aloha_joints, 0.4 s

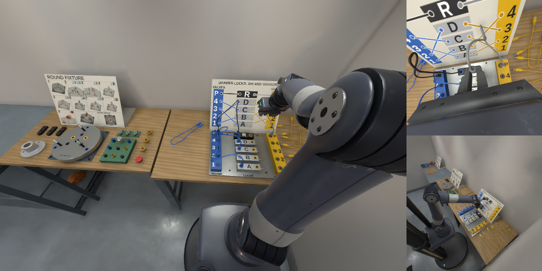R joints 16 17 93 13 45 -29, 532 -95 217, 46 4 -89, 10 -100 1, 13. Torso joints 502. Base. Camera 17 158 662, 63 4 -78, 6 -100 0
[0.275, 0.292, 1.617, 0.229, 0.792, -0.501, 0.12, 0.502, 0.000, 0.000, 0.000]

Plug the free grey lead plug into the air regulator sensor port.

[0.263, 0.390, 1.790, 0.396, 0.464, -0.665, 0.00, 0.502, 0.000, 0.000, 0.000]
